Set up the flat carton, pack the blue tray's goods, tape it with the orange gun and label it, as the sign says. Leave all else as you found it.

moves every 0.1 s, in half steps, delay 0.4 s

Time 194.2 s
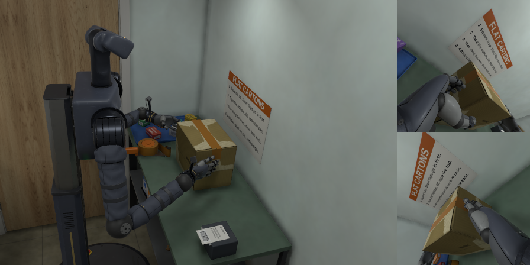C530 R517739604475503597594525523029t556604574i527643597m505652605r482645598l460625583e448744496 L487743681545502411411493455071t515496625i521410626m504410625r487409621l472408608e391744652

hold
R502500502 L502502500
hold
hold
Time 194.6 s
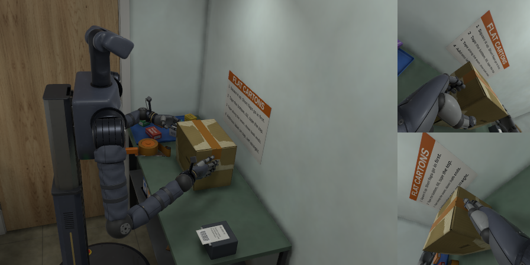C530 R516739604475503597594525523029t556604574i527643597m505652604r482645598l460625583e448744496 L487742681545501411411493455071t515496625i521410626m504410625r487409621l472408608e392744652

hold
Lt505498501i500496499
Lt532480499i502483496m500489501r500496500l500499500
Lt553455487i503469490m500469498r499487499l498495498
Lt551432468i505455476m500455490r497466491l493482490
Lt519423454i504464477m500455481r496459483l490476485
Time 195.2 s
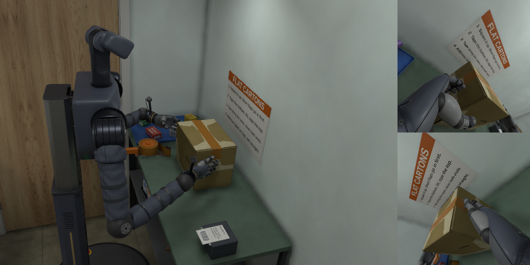C530 R517739604475503597594525523029t556604574i527643597m505652604r482645598l460625583e448744496 L487743681545501411411493455071t515496625i521410626m504410625r487409621l472408608e392744652

Lt490438459i503479483m500467480r497467483l491477482
Lt481464476i501492492m500484488r498482488l494484485
Lt488487491i501497496m500492492r499491493l497491490
Lt493497500r499494494l498495494
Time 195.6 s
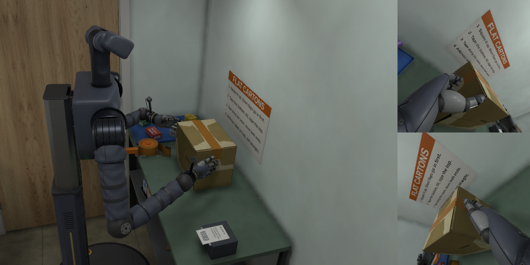C530 R517739604475503597594525523029t556604574i527643597m505652604r482645598l460625583e448744496 L487743681545501411411493455063t567458614i524379616m504381624r486394620l470403606e392744652

R499500504 L504500489t497499500r499496495
R496500509 L512500465i500501500l499498497
R494500513 L518500448i500501500e482500481
R494500513 L521500443i500497496e473496489
